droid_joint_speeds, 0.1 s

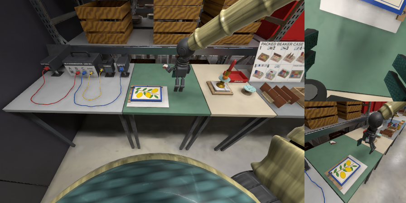R joints 153 28 17 121 -53 -43 -37, 647 -242 140, 12 -1 -99, 98 -16 12, 111. Torso joints 530. Camera 128 -12 576, 66 -9 -74, -14 -99 0

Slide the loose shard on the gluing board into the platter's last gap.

[0.01, 0.01, -0.01, -0.01, 0.01, -0.01, -0.02, 0.00, 0.000]
